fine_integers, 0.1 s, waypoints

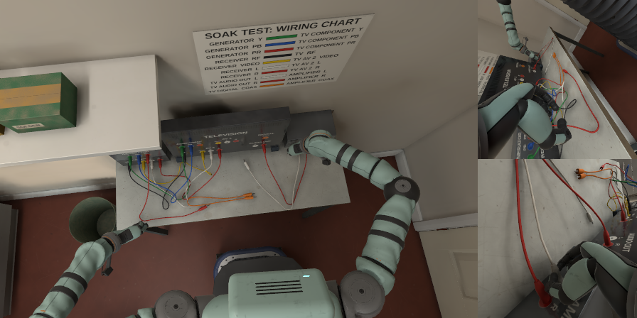R 588 -215 33, 40 -32 -86, -7 92 -38, 0, tips 17 31 90, 15 49 92, 5 38 53. L 339 400 124, 39 12 -91, -30 95 0, 9, tips 14 -24 91, 15 -55 92, 5 -36 62. Base. Camera 226 63 1218, 28 -3 -96, -11 -99 0
58766,-21454,3293,-2061,26989,-5110,9,1686,3094,8969,1535,4908,9197,546,3818,5280,33866,39966,12418,-4171,26950,877,851,1432,-2434,9086,1479,-5460,9171,502,-3631,6223,0,0,0

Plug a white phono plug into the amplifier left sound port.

60047,-21546,3507,-2207,26851,-4990,0,1814,4965,7711,2028,2845,7652,549,3821,5270,33970,40000,12346,-4040,26961,992,864,1435,-2420,9093,1475,-5468,9176,496,-3634,6235,-7,71,1
